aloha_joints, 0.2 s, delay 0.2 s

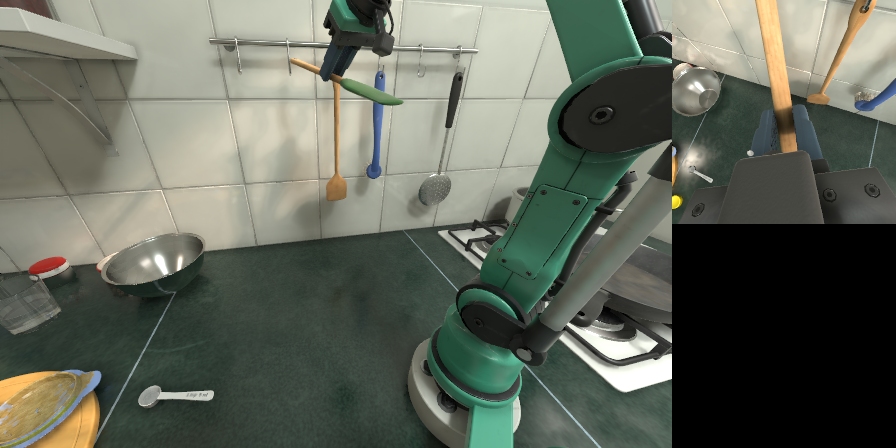R joints 20 -4 34 -1 42 -4, 308 -116 450, 69 -27 -67, -31 -95 6, 15. Camera 50 264 414, 48 -73 -48, -83 -55 0
[0.356, -0.073, 0.591, -0.011, 0.735, -0.066, 0.20]

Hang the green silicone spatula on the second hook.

[0.349, 0.096, 0.506, -0.019, 0.734, -0.056, 0.00]
